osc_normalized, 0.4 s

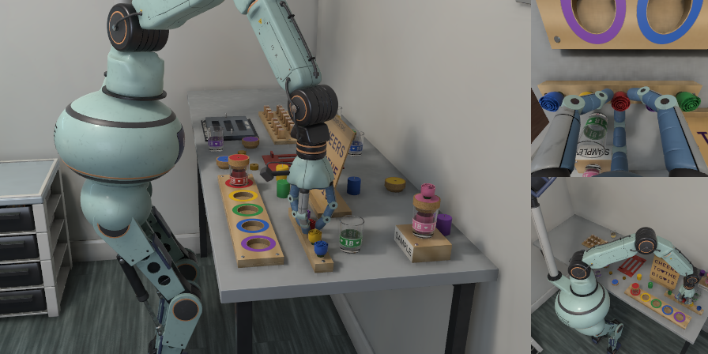R 319 -495 43, 1 0 -100, 50 86 0, 24, tips 0 -19 147, 18 11 147, -17 10 148. Base. Camera 41 -1601 594, 15 92 -37, 99 -16 1

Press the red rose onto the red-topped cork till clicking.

[0.003, 0.002, 0.025, 0.000, 0.000, 0.000, 0.92, 0.000, 0.137, -0.088, -0.168, -0.098, -0.135, 0.167, -0.103, -0.141, 0.000, 0.000, 0.000]
